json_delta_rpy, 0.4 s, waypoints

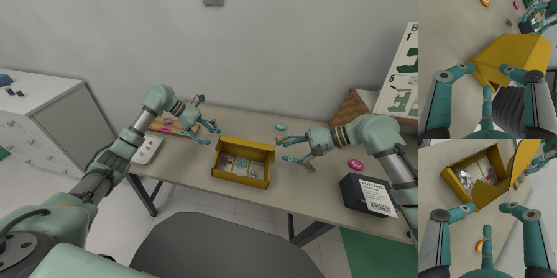R 566 -132 143, 10 75 -66, 82 31 48, 50, tips 0 -33 147, 28 17 146, -29 16 147. L 567 144 141, 9 -75 -65, -8 -66 75, 50, tips 0 33 147, 29 -16 147, -28 -17 147. Base. Head 16 45. Camera 105 22 596, 68 20 -71, 28 -96 0

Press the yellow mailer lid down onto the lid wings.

{"right": {"position": {"x": -3.2, "y": 19.1, "z": -1.4}, "thumb": {"thumb_x": 0.0, "thumb_y": 0.1, "thumb_z": 0.0}, "index": {"index_x": -0.2, "index_y": 0.0, "index_z": -0.1}, "middle": {"middle_x": -0.1, "middle_y": 0.3, "middle_z": 0.1}}, "left": {"position": {"x": -4.1, "y": -19.6, "z": -0.9}, "rotation": {"roll": 0.1, "pitch": -0.4, "yaw": 0.5}, "thumb": {"thumb_x": 0.0, "thumb_y": 0.1, "thumb_z": 0.0}, "index": {"index_x": 0.3, "index_y": -0.3, "index_z": 0.0}, "middle": {"middle_x": -0.1, "middle_y": -0.1, "middle_z": -0.1}}, "head": {"pan": 0.1, "tilt": 0.0}}
